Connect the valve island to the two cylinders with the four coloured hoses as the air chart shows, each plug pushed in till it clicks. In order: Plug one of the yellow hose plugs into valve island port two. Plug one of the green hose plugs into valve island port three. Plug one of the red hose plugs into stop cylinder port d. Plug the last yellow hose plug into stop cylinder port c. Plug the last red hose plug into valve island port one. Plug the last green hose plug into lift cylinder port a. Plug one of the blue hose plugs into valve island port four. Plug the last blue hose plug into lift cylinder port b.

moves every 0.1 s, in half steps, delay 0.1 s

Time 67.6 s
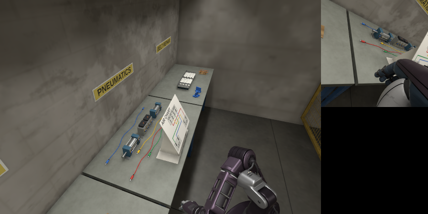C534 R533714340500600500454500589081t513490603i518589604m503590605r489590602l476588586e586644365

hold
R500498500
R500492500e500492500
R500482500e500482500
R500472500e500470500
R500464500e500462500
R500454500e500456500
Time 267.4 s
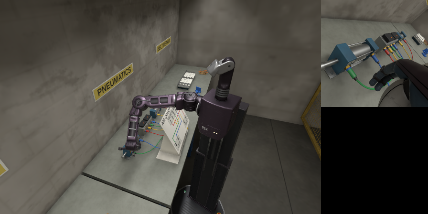C534 R457740458500600500507500600040t512513605i520566605m506565606r492534555l482533550e473648476

hold
R504500499
hold
hold
hold
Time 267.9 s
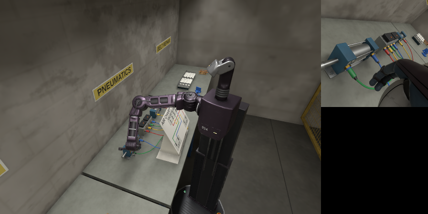C534 R457740458500600500507500600040t512513605i520566605m506565606r492534555l482533550e473648476

hold
hold
hold
hold
hold
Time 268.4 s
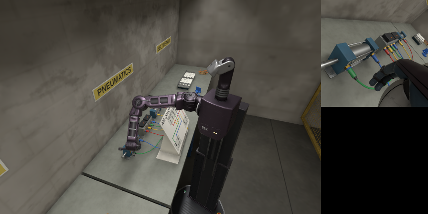C534 R457740458500600500507500600040t512513605i520566605m506565606r492534555l482533550e473648476

done
